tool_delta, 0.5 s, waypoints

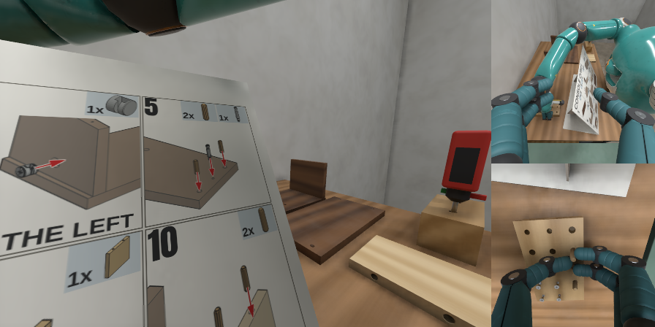R -372 167 129, 1 100 1, -81 1 -58, 1, tips 0 -10 129, 12 10 131, -12 7 129. L -412 -214 -31, 74 46 48, 55 0 -84, 57, tips 0 38 146, 12 -36 146, -12 -36 147. Base. Camera 209, 0 14 99, 100 0 0

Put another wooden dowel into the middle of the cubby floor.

R500500476500500500501t500499500i500497499m500501501 L501501501501500500501t500500500i500499500m500500499 B500500500
